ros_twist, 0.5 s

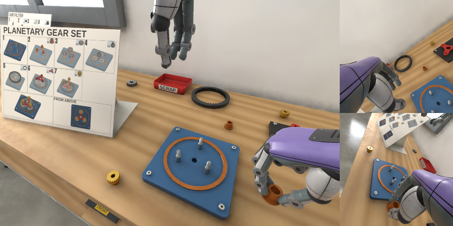R 383 -54 95, -1 -1 -100, 46 89 -1, 11, tips 15 32 124, 24 58 125, 6 57 125, -10 43 56. L 434 146 261, 0 0 -100, -100 1 0, 28, tips 15 -25 124, 24 -68 125, 6 -68 125, -10 -40 66. Base. Head 26 36. Camera 203 38 333, 72 35 -59, 44 -90 0

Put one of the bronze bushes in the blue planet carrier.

right_twist: {linear: {x: 0.046, y: 0.225, z: 0.000}, angular: {x: -0.01, y: 0.00, z: -0.15}}
right_gripper: {position: 0.000}
right_thumb: {thumb_x: 0.000, thumb_y: 0.000, thumb_z: 0.000}
right_index: {index_x: 0.000, index_y: 0.000, index_z: 0.000}
right_middle: {middle_x: 0.000, middle_y: 0.000, middle_z: 0.000}
right_ring: {ring_x: 0.000, ring_y: 0.000, ring_z: 0.000}
left_twist: {linear: {x: 0.000, y: 0.000, z: 0.000}, angular: {x: 0.00, y: 0.00, z: 0.00}}
left_gripper: {position: 0.028}
left_thumb: {thumb_x: 0.000, thumb_y: 0.000, thumb_z: 0.000}
left_index: {index_x: 0.000, index_y: 0.000, index_z: 0.000}
left_middle: {middle_x: 0.000, middle_y: 0.000, middle_z: 0.000}
left_ring: {ring_x: 0.000, ring_y: 0.000, ring_z: 0.000}
cmd_vel: {linear: {x: 0.000, y: 0.000}, angular: {z: 0.000}}
head: {pan: 0.00, tilt: 0.00}
